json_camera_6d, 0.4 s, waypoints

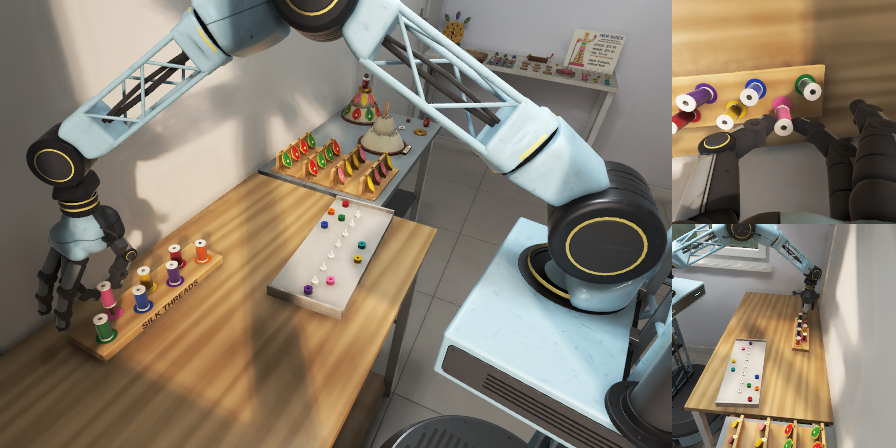R -450 119 837, -8 83 55, -57 42 -71, 19, tips 0 -23 175, 30 94 177, 0 19 178, -30 95 176. Camera 713, 6 -81 -58
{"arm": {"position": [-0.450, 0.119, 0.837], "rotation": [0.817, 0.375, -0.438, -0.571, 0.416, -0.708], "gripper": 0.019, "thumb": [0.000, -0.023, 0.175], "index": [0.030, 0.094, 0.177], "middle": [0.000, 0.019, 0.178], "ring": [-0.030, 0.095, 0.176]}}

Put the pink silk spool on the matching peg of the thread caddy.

{"arm": {"position": [-0.450, 0.128, 0.844], "rotation": [0.817, 0.376, -0.438, -0.571, 0.416, -0.708], "gripper": 0.004, "thumb": [0.000, -0.013, 0.172], "index": [0.030, 0.094, 0.177], "middle": [0.000, 0.004, 0.172], "ring": [-0.030, 0.095, 0.176]}}
